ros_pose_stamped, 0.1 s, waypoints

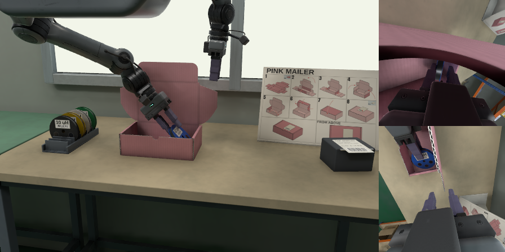R 559 -164 1106, 0 9 -100, 100 2 0, 34. L 485 -37 935, 1 -64 -77, 1 -77 64, 30. Base. Camera -644 -338 1285, 94 20 -28, 21 -98 0
right_pose: {position: {x: 0.5590, y: -0.1645, z: 1.1064}, orientation: {x: -0.701, y: -0.712, z: -0.031, w: 0.030}}
right_gripper: {position: 0.0342}
left_pose: {position: {x: 0.4849, y: -0.0367, z: 0.9354}, orientation: {x: 0.940, y: 0.007, z: 0.005, w: 0.342}}
left_gripper: {position: 0.0295}
base: {forward: 0.0000, left: 0.0000, turn_left: 0.000}

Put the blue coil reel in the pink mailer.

right_pose: {position: {x: 0.5591, y: -0.1648, z: 1.1066}, orientation: {x: -0.705, y: -0.708, z: -0.034, w: 0.029}}
left_pose: {position: {x: 0.4850, y: -0.0316, z: 0.9287}, orientation: {x: 0.940, y: 0.006, z: 0.004, w: 0.341}}
left_gripper: {position: 0.0585}
base: {forward: 0.0002, left: 0.0000, turn_left: 0.000}
